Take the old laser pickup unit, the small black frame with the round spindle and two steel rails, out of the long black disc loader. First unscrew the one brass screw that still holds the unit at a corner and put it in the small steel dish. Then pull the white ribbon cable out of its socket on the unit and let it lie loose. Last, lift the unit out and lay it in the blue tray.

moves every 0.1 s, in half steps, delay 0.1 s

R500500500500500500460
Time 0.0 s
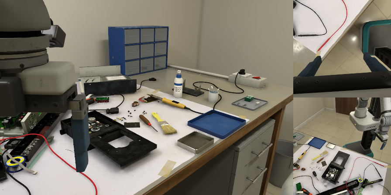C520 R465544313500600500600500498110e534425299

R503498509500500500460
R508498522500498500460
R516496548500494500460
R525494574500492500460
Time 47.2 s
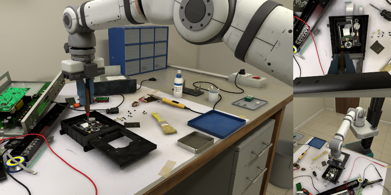C520 R456560410500600500576500565015e525497348

R501502504500620500500
R503502501501618502500
R503502501501618502500
R501502502500620500500
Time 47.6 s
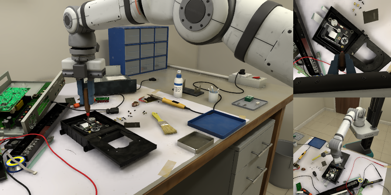C520 R457560410500600500598500482015e526497348

R501502502500620500500
R504500499501618502500
R504500499501618502500
R502502499500620500500
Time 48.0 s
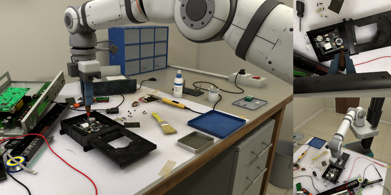C520 R457560410500600500548500412015e526496348

R499500498500618500500
R503502497501610502500
R502508499501570502500
R500514500500518500500
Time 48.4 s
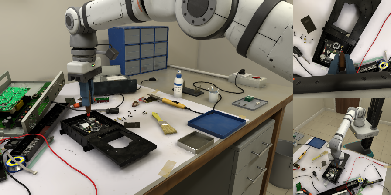C520 R458560410499600500469500405015e526495348

R499514503499456498500
R499514503501406497500
R499514503501384497500
R498514505499378498500
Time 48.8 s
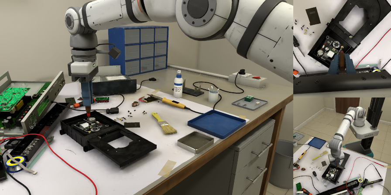C520 R457560410500600501509501400015e526495348

R497514503499378498500
R499514503500378500500
R496514501500378500500
R496514501499378498500
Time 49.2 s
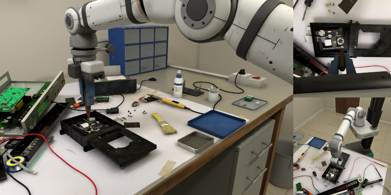C520 R457560410500600501583501444015e526496348

R496514501499378498500
R497514499500378500500
R495514498499378498500
R495514498499378498500
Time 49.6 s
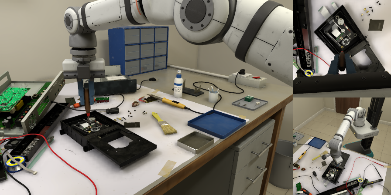C520 R457560411500600501596500529015e526497349

R497514497499378498500
R499514498498378501500
R499514496499378498500
R499514496499378498500
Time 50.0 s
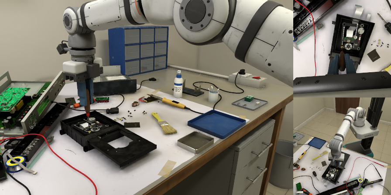C520 R456560410500600501538500593015e525497348

R500514496499378498500
R501514497497378499500
R503514497499378498500
R503514497499378498500
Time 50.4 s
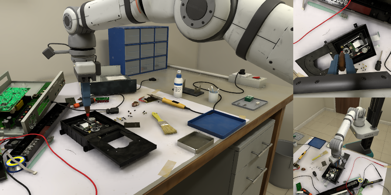C520 R456560410499600501452499588015e526496348

R501512497499376496500
R502512499499376496500
R504512500499378498500
R504512500499386498500
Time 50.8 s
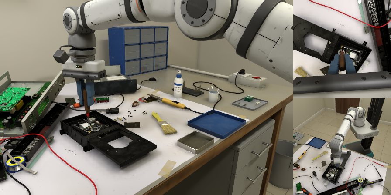C520 R457560409500600501402500518015e526495348

R503512501499428498500
R502512499499472498500
hold
hold
